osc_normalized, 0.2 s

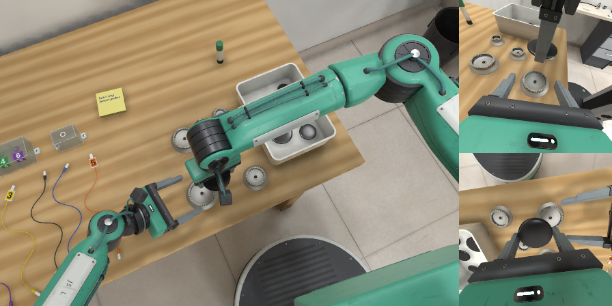R 442 219 897, -1 0 -100, -18 98 0, 71. L 425 298 861, 24 -85 -47, -96 -27 0, 84. Camera 221 252 1679, 32 -10 -94, -30 -95 0

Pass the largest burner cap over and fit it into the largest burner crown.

[-0.019, 0.021, 0.001, 0.000, 0.000, 0.000, -0.20, -0.003, -0.013, -0.040, 0.000, 0.000, 0.000, -0.53]
